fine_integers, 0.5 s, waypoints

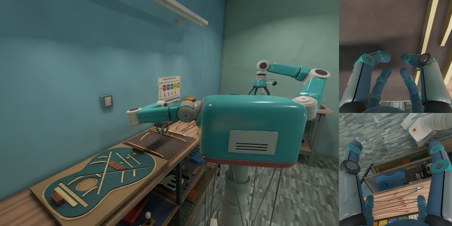R 371 -195 346, 0 0 -100, 0 100 0, 126, tips 0 -73 123, 72 0 123, 0 72 123, -72 0 123. L 344 480 72, -1 0 -100, 96 28 -1, 27, tips 0 20 124, 20 0 124, 0 -20 123, -20 0 124. Base. Camera -768 256 556, 95 14 -28, 14 -99 -2
37116,-19534,34559,-15,-31396,-18,12610,0,-7257,12321,7239,0,12327,0,7239,12327,-7238,0,12328,34412,47956,7219,-18779,-25061,93,2662,0,2006,12354,1981,0,12367,0,-1996,12326,-2041,0,12381,0,0,0

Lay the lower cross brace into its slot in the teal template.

37146,-19531,34553,-12,-31377,-18,12610,0,-7253,12323,7235,0,12329,0,7235,12329,-7235,0,12329,39615,45502,6835,-19016,-25024,11,2692,0,1926,12362,2080,0,12362,0,-1995,12330,-2052,0,12378,19,3,-1
